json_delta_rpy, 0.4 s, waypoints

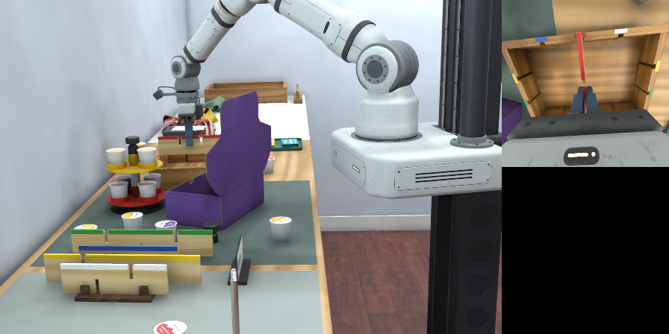R 489 -486 107, 0 0 -100, -18 -98 0, 4. Base. Camera 619 1428 509, -16 -96 -25, -98 17 -3

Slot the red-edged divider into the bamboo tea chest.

{"arm": {"position": {"x": -0.4, "y": 0.5, "z": -22.3}, "rotation": {"roll": -0.4, "pitch": -0.1, "yaw": -0.5}, "grip": 0.00}, "base": {"forward": 0.1, "left": 0.0, "turn_left": 0.0}}
